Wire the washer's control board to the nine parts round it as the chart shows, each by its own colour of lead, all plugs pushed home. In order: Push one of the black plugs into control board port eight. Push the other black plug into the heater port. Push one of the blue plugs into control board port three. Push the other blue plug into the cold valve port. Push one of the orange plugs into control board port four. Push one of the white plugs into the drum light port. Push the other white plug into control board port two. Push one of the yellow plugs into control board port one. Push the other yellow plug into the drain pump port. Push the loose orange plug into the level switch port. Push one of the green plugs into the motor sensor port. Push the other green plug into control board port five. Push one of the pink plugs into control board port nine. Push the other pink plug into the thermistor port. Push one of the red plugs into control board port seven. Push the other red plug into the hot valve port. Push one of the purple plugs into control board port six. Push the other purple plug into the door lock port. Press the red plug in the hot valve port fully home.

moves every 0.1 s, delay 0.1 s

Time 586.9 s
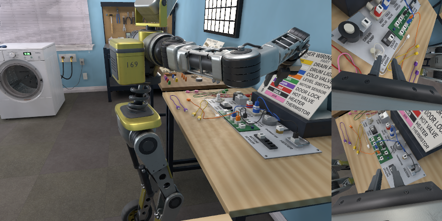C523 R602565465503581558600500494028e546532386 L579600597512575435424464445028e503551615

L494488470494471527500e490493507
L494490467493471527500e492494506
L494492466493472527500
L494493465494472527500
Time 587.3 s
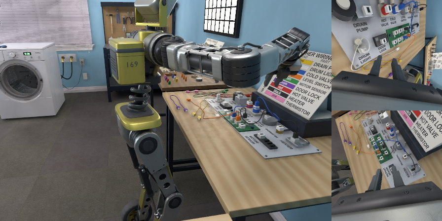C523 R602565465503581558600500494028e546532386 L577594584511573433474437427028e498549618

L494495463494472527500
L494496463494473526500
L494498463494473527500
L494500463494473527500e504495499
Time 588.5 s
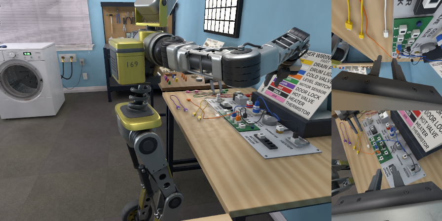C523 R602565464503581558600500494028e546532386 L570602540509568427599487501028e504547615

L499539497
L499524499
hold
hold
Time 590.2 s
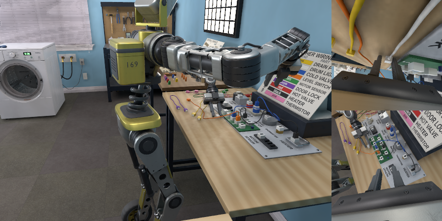C523 R602565465503581558600500494028e546532386 L569629532509567426599500513028e509561607

hold
hold
hold
hold
L500482500
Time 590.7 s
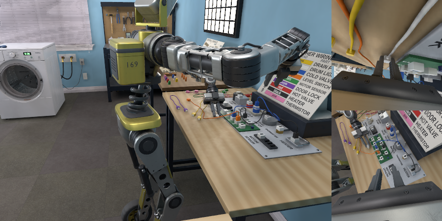C523 R602565465503581558600500494028e546532386 L569629532509567426599500513017e509561607

L500462500500501499500
L501449500501505495500
L501445500502510489500e499469511
L502445500503516482500e499471509
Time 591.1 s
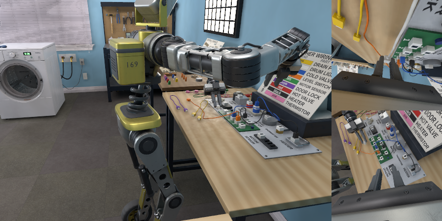C523 R602565465503581558600500494028e546532386 L570612532510567427600494508017e508554610

L503449499504521477500e499478506
L504458499504525474500e501486502
L506466500505527472500
L507474500505528471500
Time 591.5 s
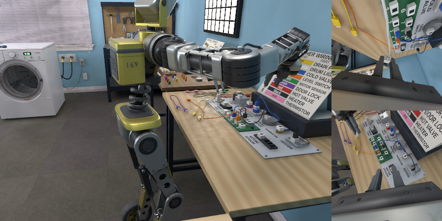C523 R602565465503581558600500494028e546532386 L571591532510569428588460474017e508543613

L508481499505528470500
L509487499505528470500
L510490500505529470500
L510494500506529470500e507503494
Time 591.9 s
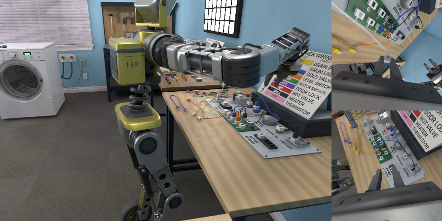C523 R602565465503581558600500494028e546532386 L575583531511570429544433440017e509543612

L510497500506529471500e507501494
L510499499506529471500
L509502499506529471500
L509505499506529471500
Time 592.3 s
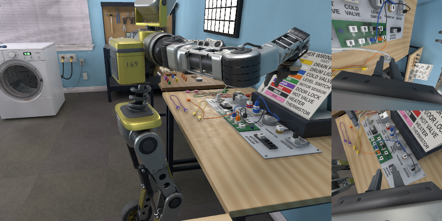C523 R602565465503581558600500494028e546532386 L579582531511572431482433428017e512545609

L509508500506530471500
L509512500506530471500
L508517500506530471500e504509494
L507525500506529472500
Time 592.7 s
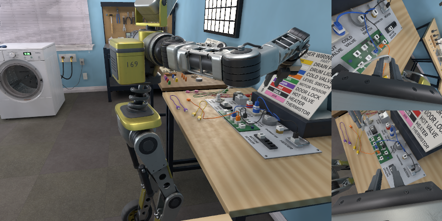C523 R602565465503581558600500494028e546532386 L583586531512573433428460444017e515549606

L506533500506528473500
L504543500505523478500
L502550500504517484500
L501550500502510491500
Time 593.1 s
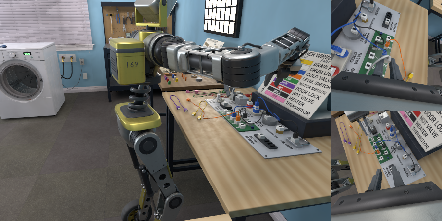C523 R602565465503581558600500494028e546532386 L585602531512574434403494475017e515557603

L500543500e498518491
L500526500
L500508500
L500500500
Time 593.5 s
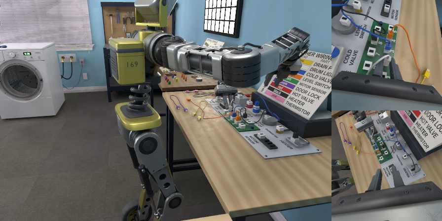C523 R602565465503581558600500494028e546532386 L585618531512574434402499481017e514565599

hold
hold
L501502500
L501504500501500499500
L500505500
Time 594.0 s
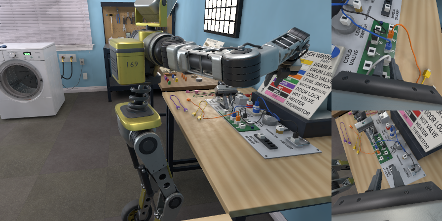C523 R602565465503581558600500494028e546532386 L586618531513574434402500481017e514565599

L500505500
L500507500
L500509498
L500513497502500501500
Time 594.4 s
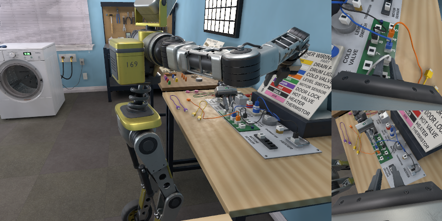C523 R602565465504581558600500494028e546532386 L586619531513574434402501481017e514566598

L500517496503500501500
L500517497
hold
L499506502500500500500
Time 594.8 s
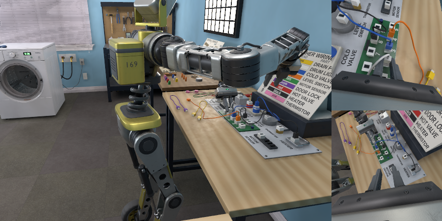C523 R601565464504581558600500494028e546532386 L586621530513575435402501481017e515567597

L499502504
L499500504500500501500
hold
hold
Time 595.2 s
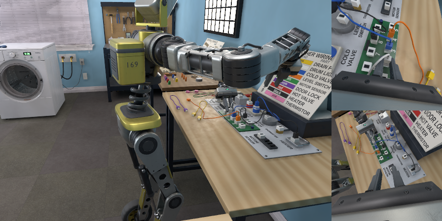C523 R602565464503581558600500494028e546532386 L586621530513574434402500481017e514567598

hold
L499500503493500499500
L499500502486499498500
L499501501490498498500
L499502500497497499500
